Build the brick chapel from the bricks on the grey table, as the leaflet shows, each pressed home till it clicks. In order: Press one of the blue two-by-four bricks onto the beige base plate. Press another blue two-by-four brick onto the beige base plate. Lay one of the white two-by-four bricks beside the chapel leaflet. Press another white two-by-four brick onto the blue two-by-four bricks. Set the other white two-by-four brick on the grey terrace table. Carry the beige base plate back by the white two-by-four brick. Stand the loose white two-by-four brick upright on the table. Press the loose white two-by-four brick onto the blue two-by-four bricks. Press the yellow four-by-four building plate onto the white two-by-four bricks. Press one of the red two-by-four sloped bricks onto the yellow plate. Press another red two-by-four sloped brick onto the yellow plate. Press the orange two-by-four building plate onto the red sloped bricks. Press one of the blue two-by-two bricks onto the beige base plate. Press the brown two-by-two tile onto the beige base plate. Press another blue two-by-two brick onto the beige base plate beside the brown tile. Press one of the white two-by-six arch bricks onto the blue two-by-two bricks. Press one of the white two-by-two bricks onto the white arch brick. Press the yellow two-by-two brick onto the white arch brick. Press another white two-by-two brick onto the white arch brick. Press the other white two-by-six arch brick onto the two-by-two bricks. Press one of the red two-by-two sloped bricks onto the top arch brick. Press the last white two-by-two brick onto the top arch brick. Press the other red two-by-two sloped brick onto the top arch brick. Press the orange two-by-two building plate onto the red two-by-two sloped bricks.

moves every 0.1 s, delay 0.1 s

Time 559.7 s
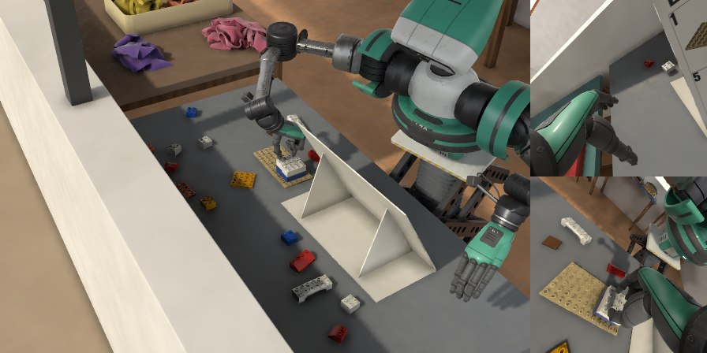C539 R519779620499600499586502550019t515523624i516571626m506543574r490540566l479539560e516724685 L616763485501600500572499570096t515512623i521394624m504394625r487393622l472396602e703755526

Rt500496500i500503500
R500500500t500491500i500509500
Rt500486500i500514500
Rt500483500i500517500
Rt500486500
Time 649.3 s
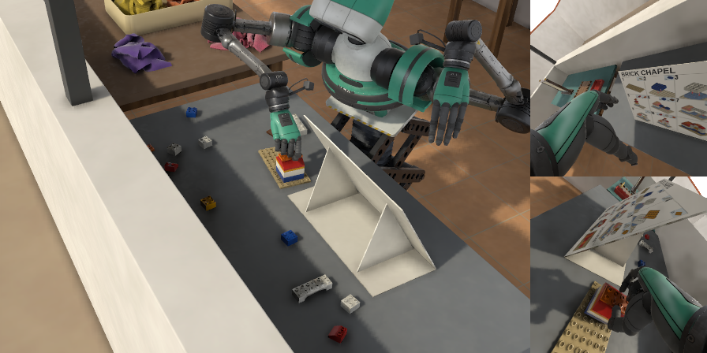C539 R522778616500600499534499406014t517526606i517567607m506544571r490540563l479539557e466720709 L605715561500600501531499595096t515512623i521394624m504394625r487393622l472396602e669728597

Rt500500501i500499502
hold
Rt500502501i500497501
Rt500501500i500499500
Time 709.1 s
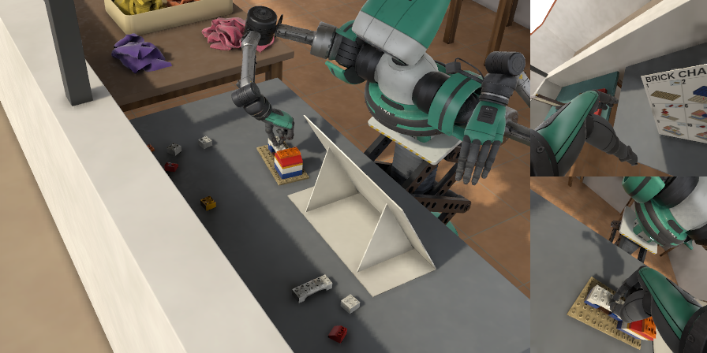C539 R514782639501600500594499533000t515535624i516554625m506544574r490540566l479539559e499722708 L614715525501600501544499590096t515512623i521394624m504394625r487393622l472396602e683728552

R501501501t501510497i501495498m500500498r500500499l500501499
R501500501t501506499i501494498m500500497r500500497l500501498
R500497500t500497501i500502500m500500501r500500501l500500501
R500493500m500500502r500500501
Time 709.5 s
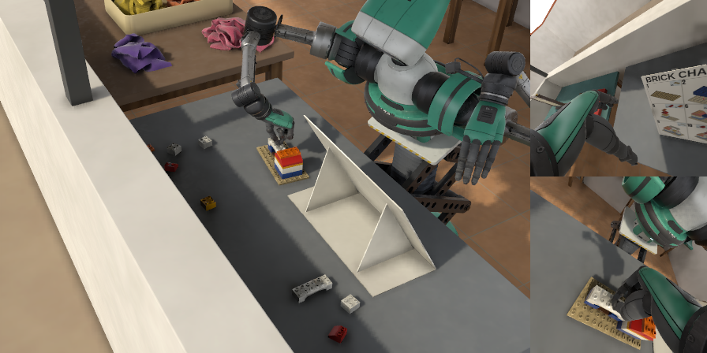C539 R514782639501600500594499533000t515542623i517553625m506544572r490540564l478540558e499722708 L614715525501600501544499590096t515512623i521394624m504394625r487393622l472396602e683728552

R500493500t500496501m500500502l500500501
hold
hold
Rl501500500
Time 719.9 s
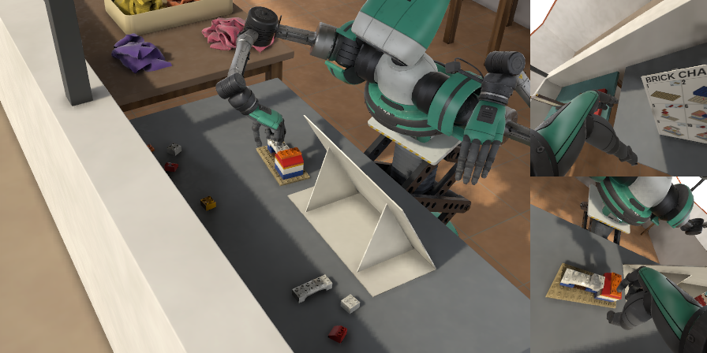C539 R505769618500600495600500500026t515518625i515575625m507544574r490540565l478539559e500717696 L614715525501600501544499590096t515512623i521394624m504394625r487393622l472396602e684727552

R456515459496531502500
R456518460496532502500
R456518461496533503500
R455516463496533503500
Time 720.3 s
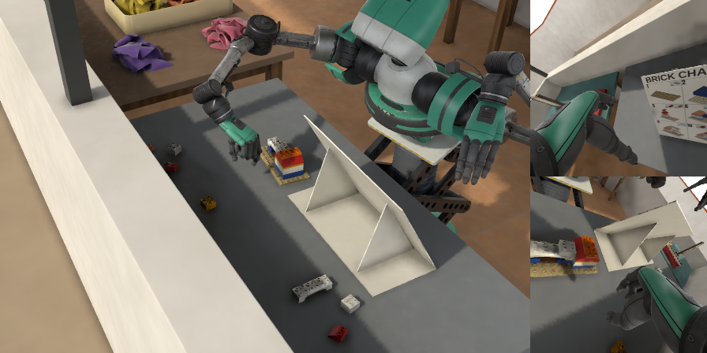C539 R487773600496599491591499457026t515518625i515575625m507544574r490540566l478539559e499721687 L614715525501600501544499590096t515512623i521394624m504394625r487393622l472396602e684727552

R457514466497530504500
R462513470497525504500
R472515478498518503500
R481517486499512502500
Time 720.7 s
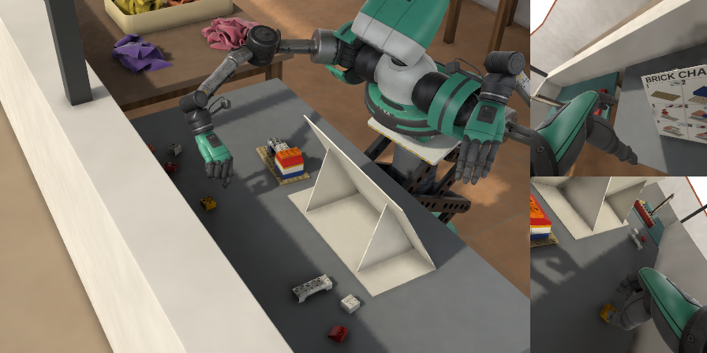C539 R470778586489599490566499425026t515518625i515575625m507544574r490540566l478539559e501724677 L614715525501600501544499590096t515512623i521394624m504394625r487393622l472396602e684727552

R490516494499506502500
R496512498
R499506500499501501500
hold
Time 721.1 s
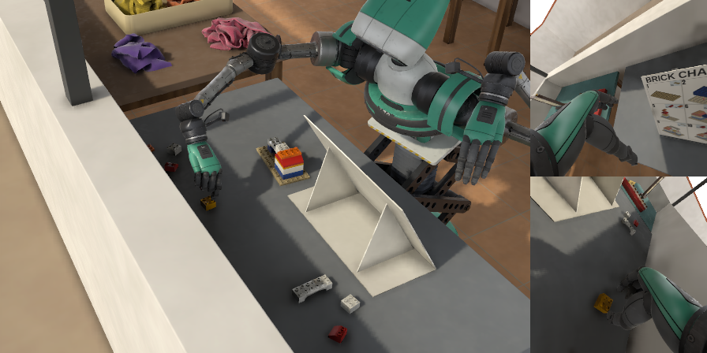C539 R464783583486599490557500418026t515518625i515575625m507544574r490540566l478539559e501728673 L614715525501600501544499590096t515512623i521394624m504394625r487393622l472396602e684727552

R500501500
hold
R500503500
R500510500
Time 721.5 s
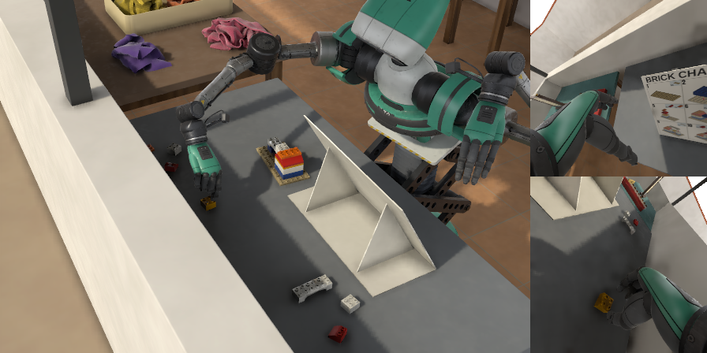C539 R464784582486598490556499417026t515518625i515575625m507544574r490540566l478539559e501728674 L614715525501600501544499590096t515512623i521394624m504394625r487393622l472396602e684727552

R500518500
R500521500501500500500
R500518500t500504500i500497500
R500512500t500507500i500495500
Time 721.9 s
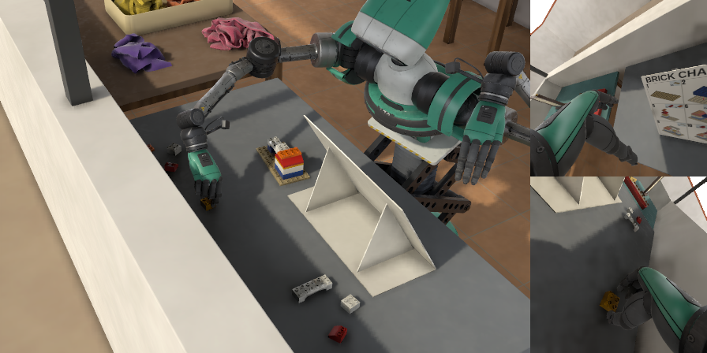C539 R464790582486599490556500417026t515518625i515575625m507544574r490540566l478539559e501731673 L614715525501600501544499590096t515512623i521394624m504394625r487393622l472396602e684728552

R500507500i500495500
R500503500t500506500i500495500
Rt500506500i500495500
Rt500503500i500495500
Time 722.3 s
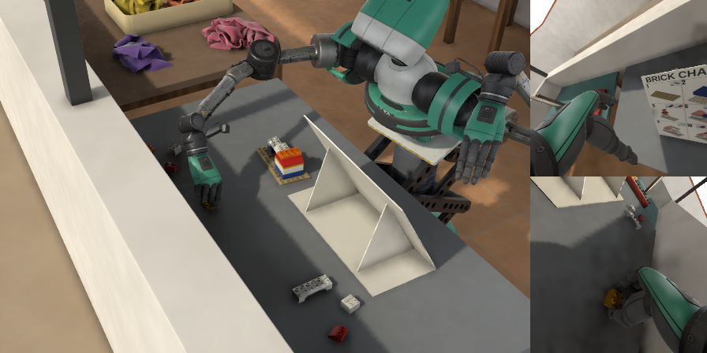C539 R464793582486599490556500417017t515525625i515570626m507544574r490540566l478539559e501732672 L614715525501600501544499590096t515512623i521394624m504394625r487393622l472396602e684727552

Rt501506498i501495498
Rt502514496i502486496m500500498r500500497l501501498
Rt502523492i503479493m500500497
Rt502523492i503478493r500500497l501501497
Rm500500497r500500497
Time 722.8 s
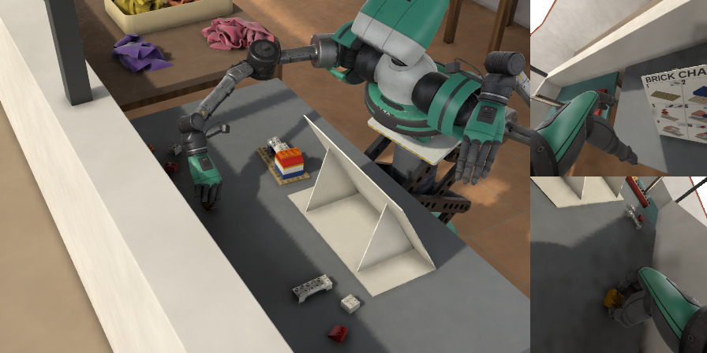C539 R464793582486599490556500417014t515527624i516568625m507544572r490540564l479540558e501732672 L614715525501600501544499590096t515512623i521394624m504394625r487393622l472396602e684728552

R501499501m500500497r500500497l500500498
R502492502500499500500t502521493m500500497r500500497l500500498
R504482506500497500500i502477493m500500497r500500497l500500498
R512474515499491500500e496481518
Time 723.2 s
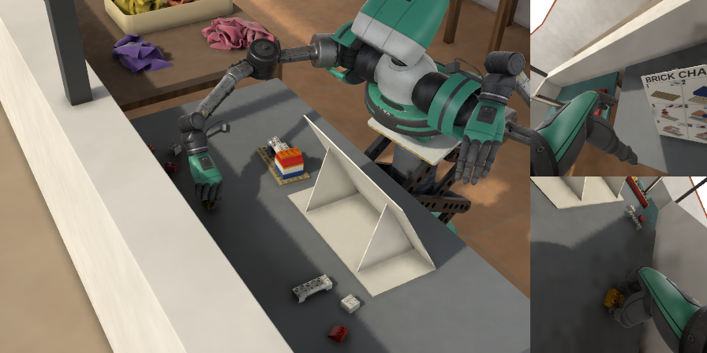C539 R464792583486599490557500418013t515528624i516569625m507544569r490540561l479540555e501732673 L614715525501600501544499590096t515512623i521394624m504394625r487393622l472396602e684728552

R521473527500484500500m500500497r500501497l500501498
R531476539500476499500
R538481547500470499500m500500497l500501498
R541486552500466499500m500501498r499501499l500501498
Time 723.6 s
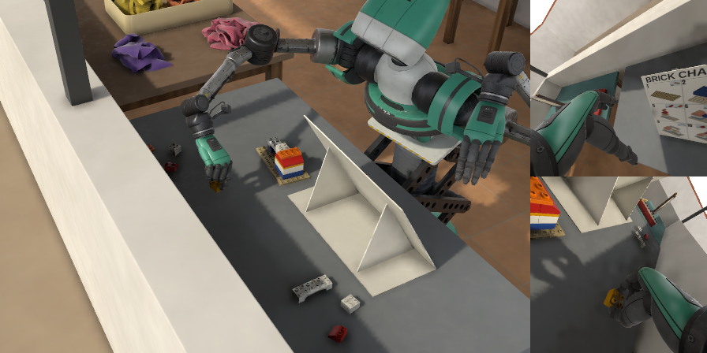C539 R472781592488598487572500431013t515528624i515568625m507544565r491541558l479541553e499724684 L614715525501600501544499590096t515512623i521394624m504394625r487393622l472396602e684727552

R542489554501465499500
R540488554501466499500
R539485554501466499500m500500499r500501499e504494535
R542484552501466498500e505494531
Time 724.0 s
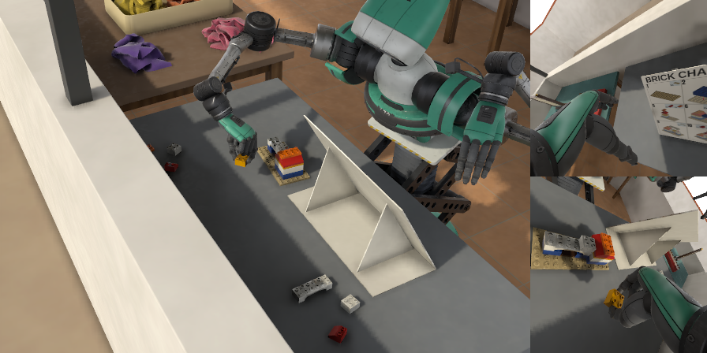C539 R489776613494598483596501471014t515528624i515568625m507545563r490542557l478542551e499722701 L614715525501600501544499590096t515512623i521394624m504394625r487393622l472396602e684728552

R544485547501465498500e505496525
R541493540501468498500e504499520
R535502533501473499500
R524510523501481499500
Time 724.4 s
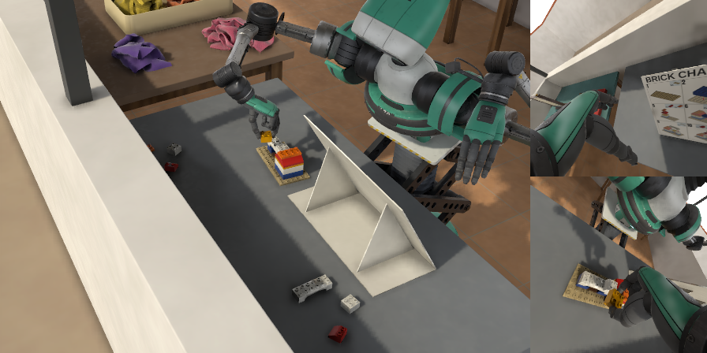C539 R506770633503598482598501517014t515528624i515568625m507545562r490542556l478542551e501720713 L614715525501600501544499590096t515512623i521394624m504394625r487393622l472396602e684727552

R513514513501489499500
R506513506501495499500
R503509502
hold
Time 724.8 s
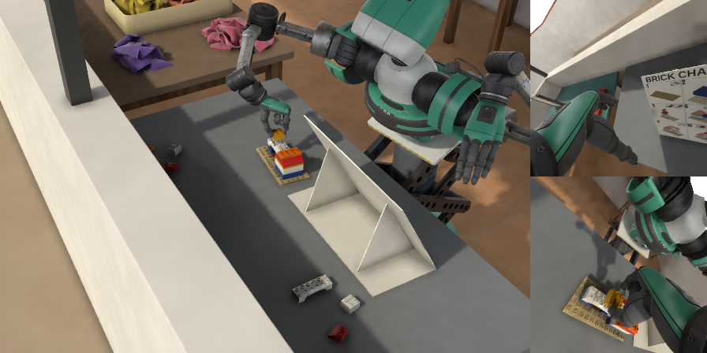C539 R512774639506598484594500535014t515528624i515568625m507545562r490542556l478542551e501722715 L614715525501600501544499590096t515512623i521394624m504394625r487393622l472396602e684728552

R500502500
hold
Rt501521493r500501500
R500502500t501522493i504476492
R501508499500498501500
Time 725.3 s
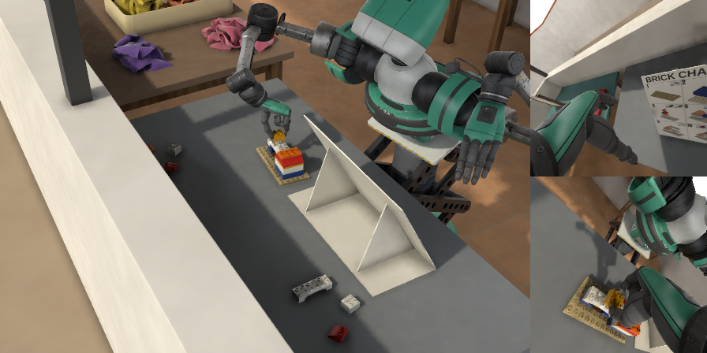C539 R513775639507598484593499536014t515528624i515568625m507545562r490542556l478542551e501722715 L614715525501600501544499590096t515512623i521394624m504394625r487393622l472396602e684727552

R501514498499497503500t501523492
R501514497
R501509497
R501505499
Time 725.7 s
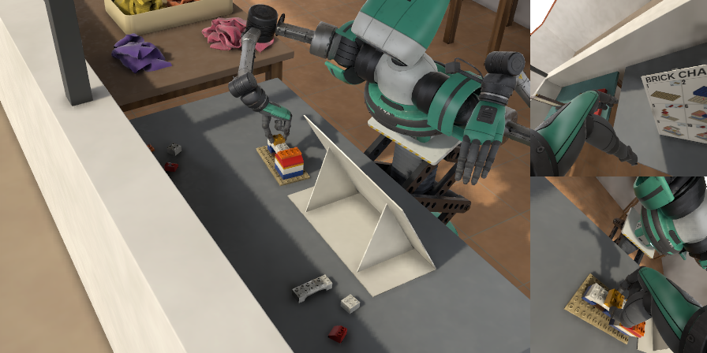C539 R513779638505599483592502538014t514528624i515568625m507545562r490543556l478542551e500723714 L614715525501600501544499590096t515512623i521394624m504394625r487393622l472396602e684728552

R501503500
R502502501
R503501501
R501501500
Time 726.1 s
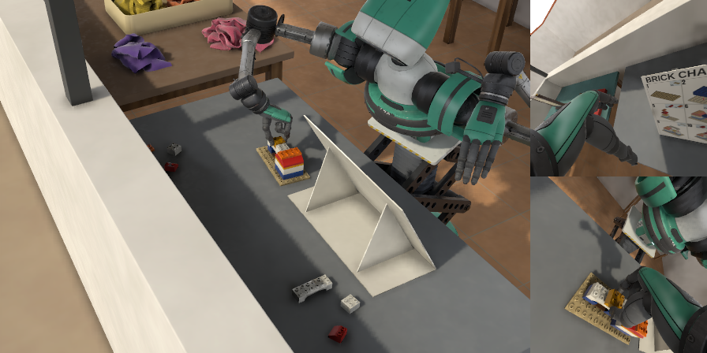C539 R513781638504598483592502538014t514528624i515568625m507545562r490543556l478542551e500724714 L614715525501600501544499590096t515512623i521394624m504394625r487393622l472396602e684728552

R498501499
R496501498
R496501498
R499501500
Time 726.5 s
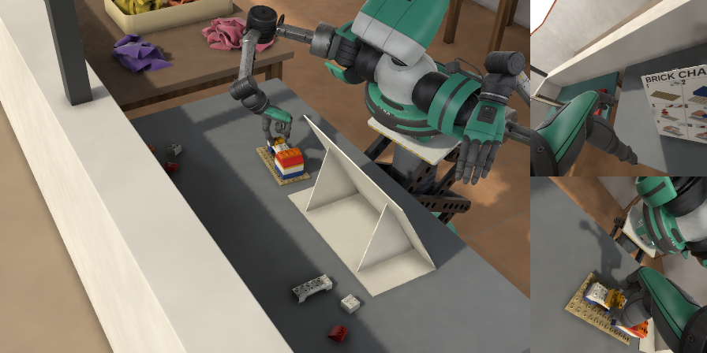C539 R513781638505598483592502538014t514528624i515568625m507545562r490543556l478542551e500724714 L614715525501600501544499590096t515512623i521394624m504394625r487393622l472396602e684728552

R502502501
R503505502
R502508501
R501510501
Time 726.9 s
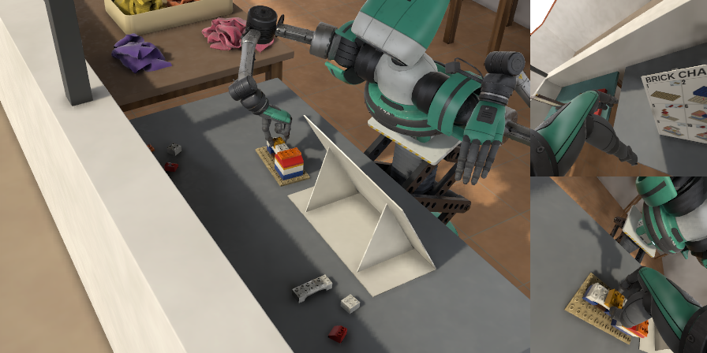C539 R513781638504598483592502538014t514528624i515568625m507545562r490543556l478542551e500724714 L614715525501600501544499590096t515512623i521394624m504394625r487393622l472396602e684727552

R500511501
Rt503524492
hold
hold
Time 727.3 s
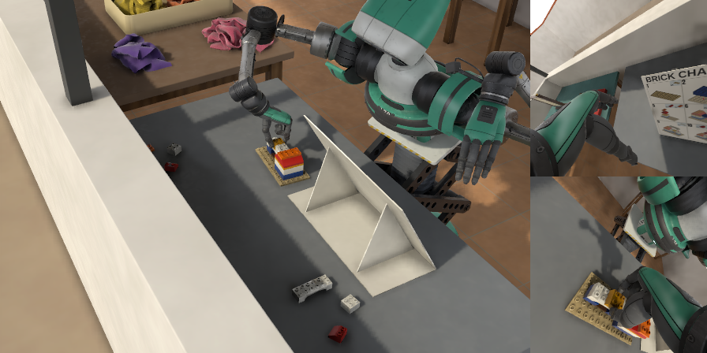C539 R513782638504598483593502538014t513527624i515567625m507545562r490543556l478542551e500725714 L615715525501600501544499590096t515512623i521394624m504394625r487393622l472396602e683728552

R500505500t502513497i502488497
R500502500t499500500i500499500
R500501500500500500500t500499500i500501500
R500500501t500499500i500502500
Rt500498500i500502500
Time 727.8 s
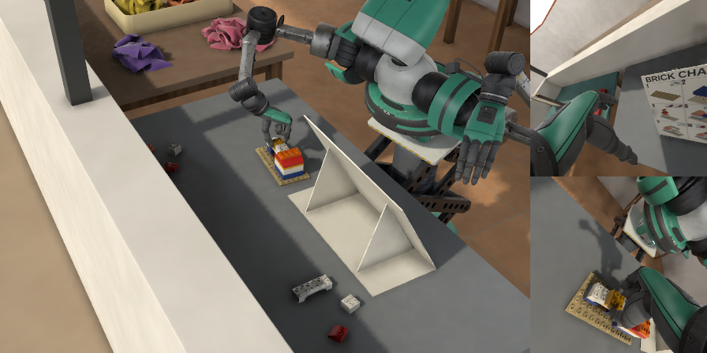C539 R513782638505598483593502538017t513524624i515569625m507545562r490543556l478542551e500725714 L614715525501600501544499590096t515512623i521394624m504394625r487393622l472396602e683728552

Rt500498500i500502500
Rt500496500i500503500
R500501500i500502500m500500502r500499501l500499501
R500499500500499500500t501497500i500502500m500499506r500500503
R499490501500496500500t501497500i500503500m500500507r500498506l501498505
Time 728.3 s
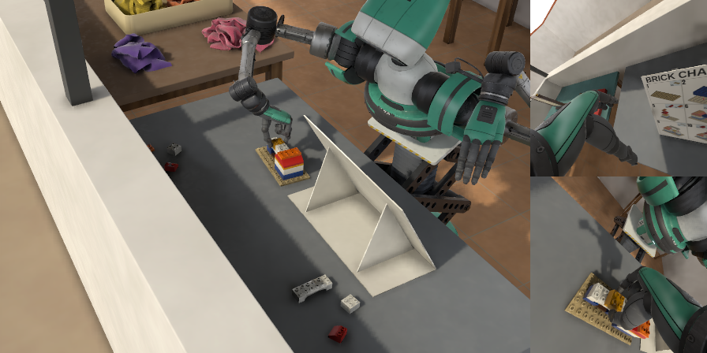C539 R513782638505598483593502538022t513521624i515572625m507545563r490543556l478542551e500725714 L614715525501600501544499590096t515512623i521394624m504394625r487393622l472396602e684727552

R497480502501492500500t501498500m500500506r500499504l500499504e501489496
R492477503501484501500m499500506r500497504l501499506
R489479505502475501500t501499500r500498503
R485489506503468502500r500499503l501499504
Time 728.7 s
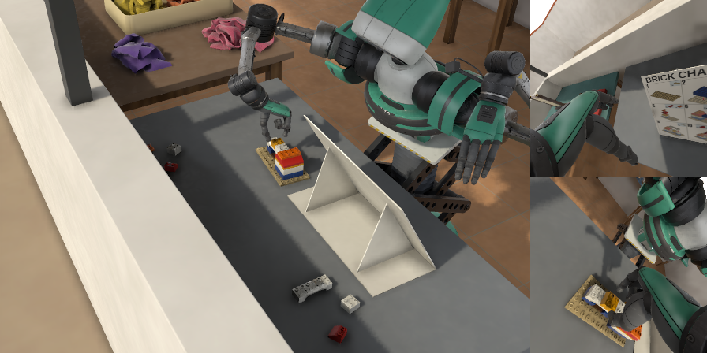C539 R512775639506599484587503549026t514519624i515575625m507544571r490541562l478540556e500721712 L614715525501600501544499590096t515512623i521394624m504394625r487393622l472396602e683728552

R482499507504464503500m500500502r500500502l500500502e498492477
R476510508503463503500r500500502l500500501e500488479
R470515509503462503500r500501502e503484482
R461515510502462503500e504483486
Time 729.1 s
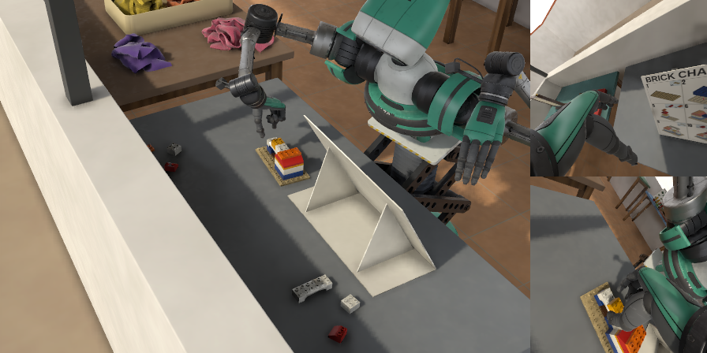C539 R504774642509599492555502584026t515518624i515575625m506544574r490540565l479539559e500718704 L614715525501600501544499590096t515512623i521394624m504394625r487393622l472396602e683728552

R453514510502462503500e503488489
R445509509501462503500e502493495
R440506507500462503500e501497500
R437503505500461504500e500500502
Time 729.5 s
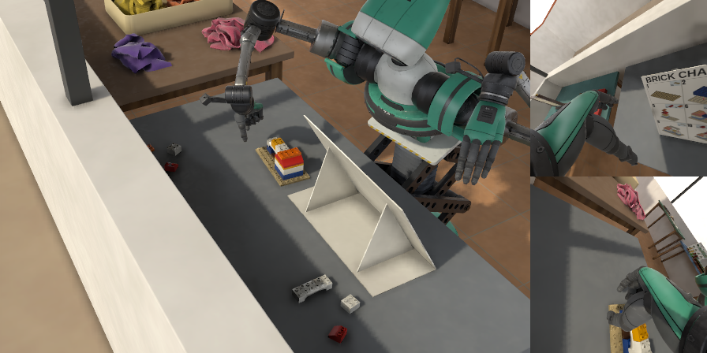C539 R486779646508600498505501600026t515518624i515575625m506544574r490541566l479539559e501713699 L614715525501600501544499590096t515512623i521394624m504394625r487393622l472396602e684727552

R434500503500461504500e500500504
R433498502499462504500e499503507
R432498500498462503500
R436501498498465503500
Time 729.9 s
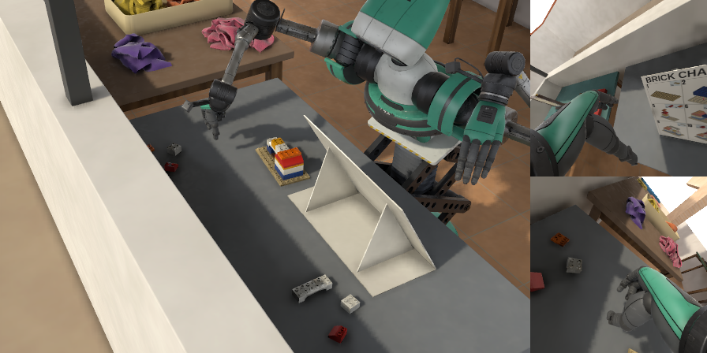C539 R460778647505600502453501588026t515518624i515575625m506544574r490541566l479539559e501713701 L614715525501600501544499590096t515512623i521394624m504394625r487393622l472396602e684727552

R443503497499469504500
R458509497499476503500e496514507
R471514498498483502500e497516506
R484516499498491502500
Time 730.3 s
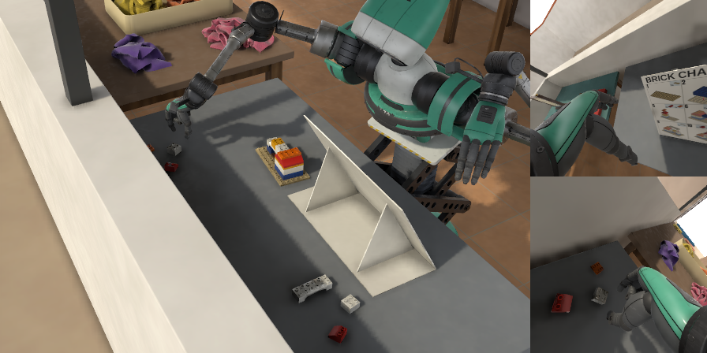C539 R437779646501600502421500561026t515518624i515575625m506544574r490541567l479539559e500717703 L614715525501600501544499590096t515512623i521394624m504394625r487393622l472396602e684727552

R493510499499496502500
R500508500
hold
hold
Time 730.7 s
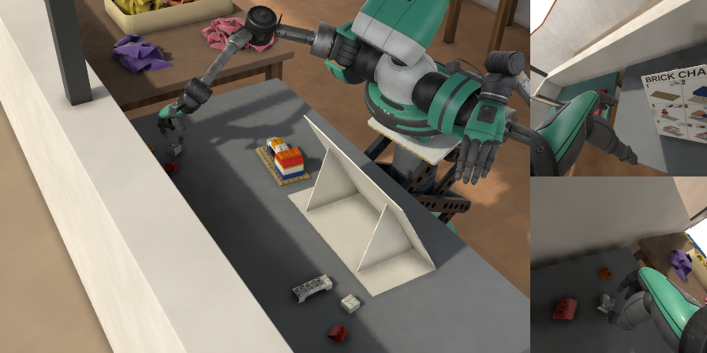C539 R433784646500600501416500554026t515518624i515575625m506544574r490541567l479539559e499720703 L614715525501600501544499590096t515512623i521394624m504394625r487393622l472396602e684728552

hold
R500509501499500500500
R499517501
R499521501
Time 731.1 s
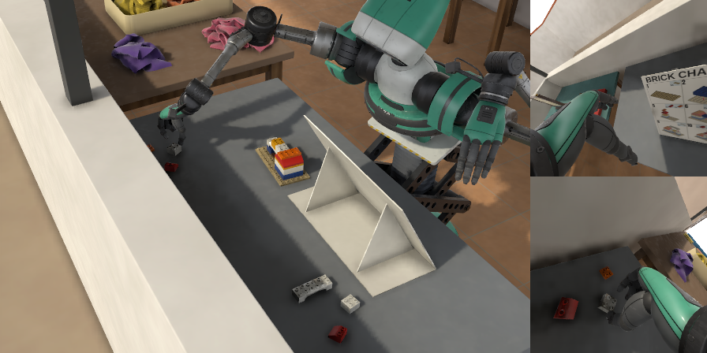C539 R433786646500600500416500554026t515518624i515575625m506544574r490541567l479539559e499720703 L614715525501600501544499590096t515512623i521394624m504394625r487393622l472396602e684727552

R500518500t500502500i500498500
R501512500t500504500i500496500
R501507500t500504500
R500503500t500504500i500496500
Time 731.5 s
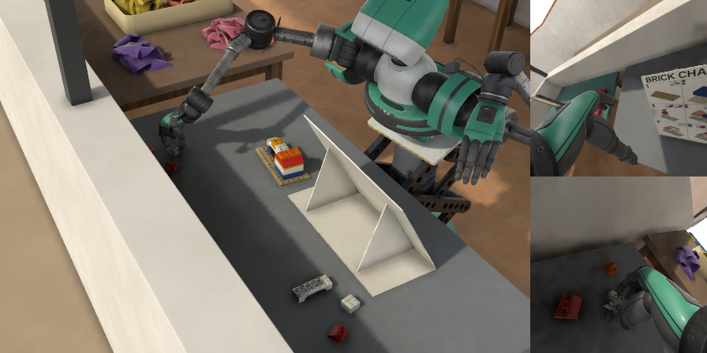C539 R433792646500600500416500554023t515520624i515573625m506544574r490541567l479539559e499723703 L614715525501600501544499590096t515512623i521394624m504394625r487393622l472396602e684727552

Rt500503500i500496500
Rt500503500
Rt500503500i500496500
Rt500503500i500496500
Rt500501500i500499500
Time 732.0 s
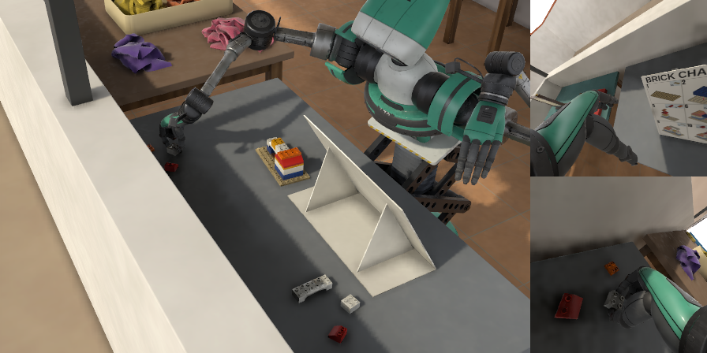C539 R433793646500600500416500554017t515524624i515569625m506544574r490541567l479539559e498723703 L614715525501600501544499590096t515512623i521394624m504394625r487393622l472396602e684727552

R500501501t500507499i501493499m500500499r500500499l500500499
Rt501516496i502485496m500500497r500500497l500500497
R500500500t502522493i503479493
R502492500500502500500m500500497r500500497l501501497
R504483499500505500500t502522493i503478493m500500497r500500497l501501498
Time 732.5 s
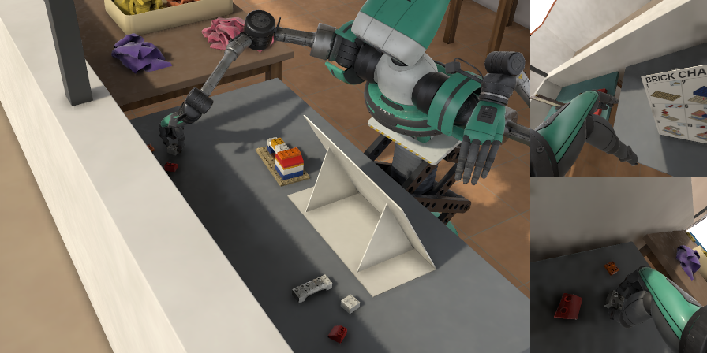C539 R433793646500600500416500554014t515526624i515567625m506544572r490541564l479539557e498723703 L614715525501600501544499590096t515512623i521394624m504394625r487393622l472396602e684727552

R510476496500512500500m500500497l501501498
R517475493500520500500m500500497r500500497l500500498
R525479489501528500500m500500497r500500497l500500498
R533486486501533499500
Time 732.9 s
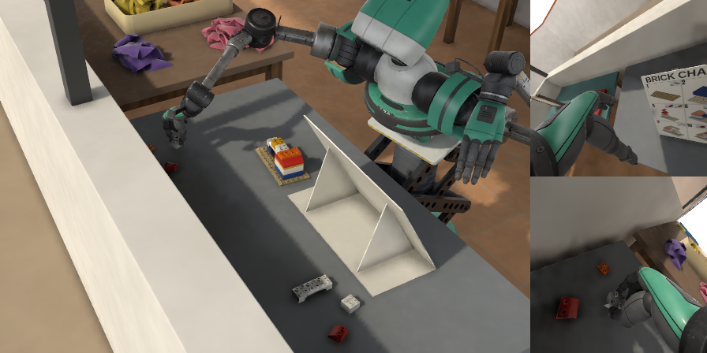C539 R437784644500600500425500567014t515527624i515567625m506544568r490541561l479540555e499720700 L614715525501600501544499590096t515512623i521394624m504394625r487393622l472396602e684727552

R541493484501535499500m500500497r499501497l500501498
R547498485501535500500
R553503489501535500500m500500497l500501498e503496482
R557505495500535500500m500501498r500501498e503491489
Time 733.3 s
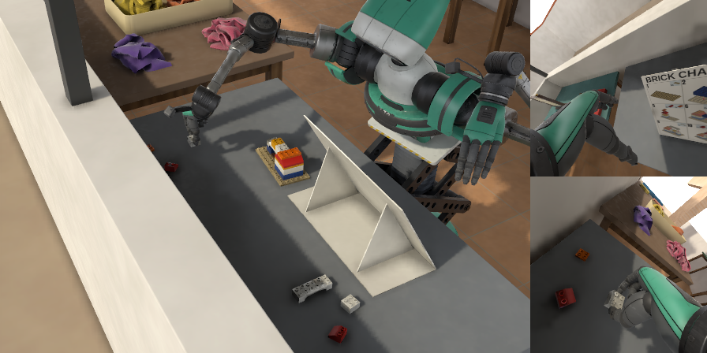C539 R452780639500600500464500593014t515527624i515567625m506544565r490541558l479541552e499719690 L614715525501600501544499590096t515512623i521394624m504394625r487393622l472396602e684727552

R557502504500535499500e503487501
R555500511500535499500e501490511
R551497516500535498500e499495521
R547493516500535498500e501497524
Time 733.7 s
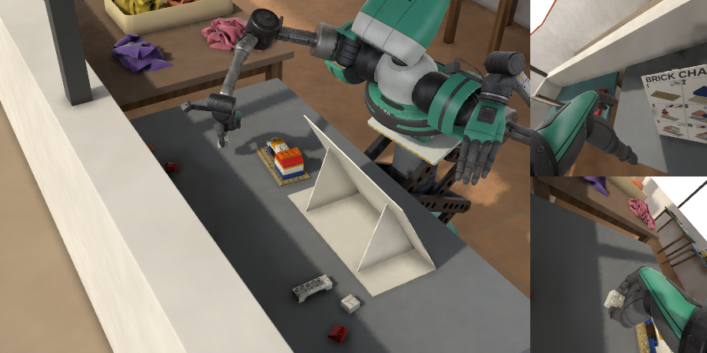C539 R475781639499600500512500599014t515527624i515567625m506545563r490542556l478542551e501715690 L614715525501600501544499590096t515512623i521394624m504394625r487393622l472396602e684728552

R543490515500536498500
R541488512500536499500
R539487509500535499500
R537486506500535499500
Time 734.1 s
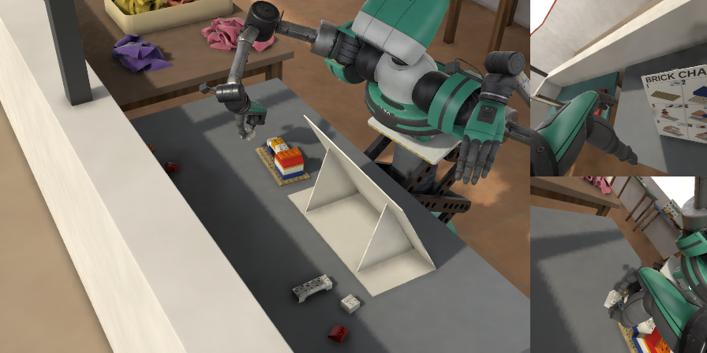C539 R492777645500600499557501582014t515527624i515567625m506545563r490542556l478542551e501714700 L614715525501600501544499590096t515512623i521394624m504394625r487393622l472396602e683728552

R534490503500532498500
R529495501500527498500
R521502500500519499500
R513508500500512499500
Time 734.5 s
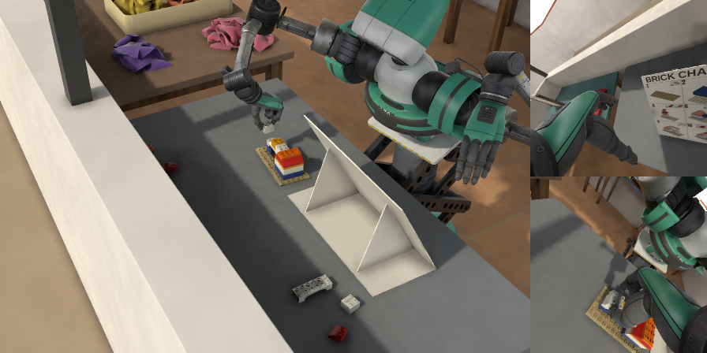C539 R506772647500600499586500550014t515527624i515567625m506545563r490542556l478542551e502714711 L614715525501600501544499590096t515512623i521394624m504394625r487393622l472396602e683728552

R507510500500506499500
R503508500500503499500
hold
hold
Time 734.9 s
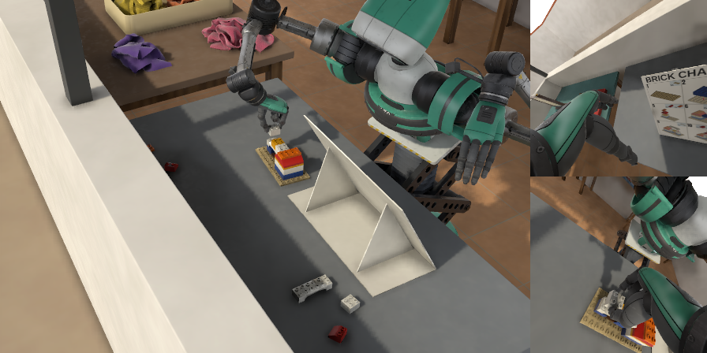C539 R510775646501600499592499540014t515527624i515567625m506545563r490542556l478542551e502716713 L614715525501600501544499590096t515512623i521394624m504394625r487393622l472396602e683728552

hold
R500509499499500501500t501523493i504477492r500501500
R500517498498499501500
R501516498498499500500
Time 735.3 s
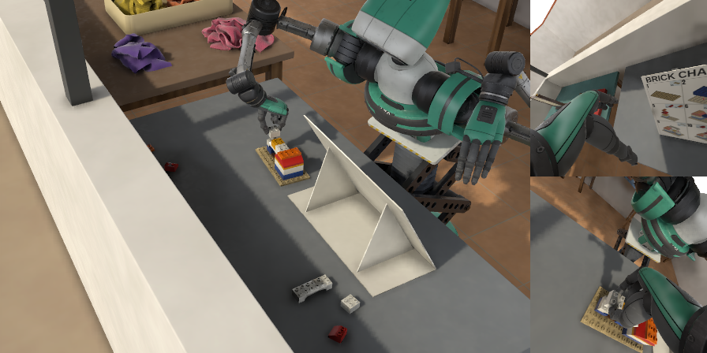C539 R509777646500600499592500540014t515527624i515567625m506545563r490542556l478542551e502716713 L614715525501600501544499590096t515512623i521394624m504394625r487393622l472396602e683728552

R501509497
R501505498
hold
R499503499
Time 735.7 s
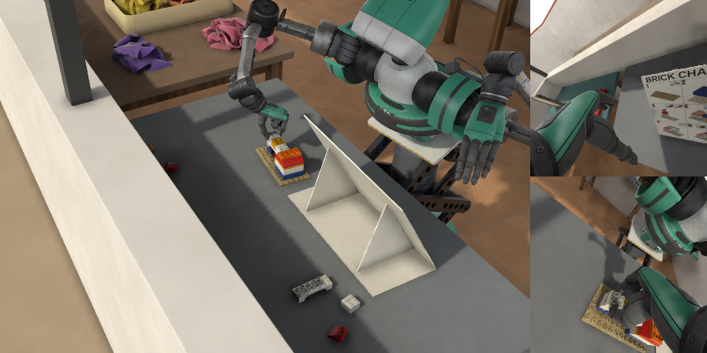C539 R510781645501600497591500540014t514527624i515567625m506545563r490543556l478542551e501717712 L614715525501600501544499590096t515512623i521394624m504394625r487393622l472396602e683728552

R497503499
R499503499
R502503501
R504502502
